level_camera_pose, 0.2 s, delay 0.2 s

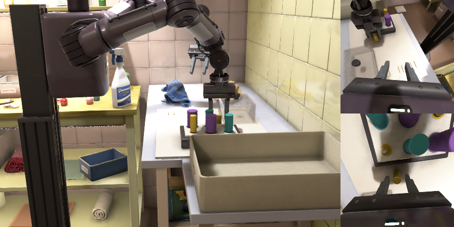R 167 396 1298, 0 100 0, -100 0 4, 43. L 109 271 1534, -23 75 -62, -93 0 36, 43. Base. Camera 457, -1 28 96, 100 2 0
R542599574500600500400500504043 L527568634477575438407500536043 B500500500

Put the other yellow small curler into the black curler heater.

R542601575500600500400500504015
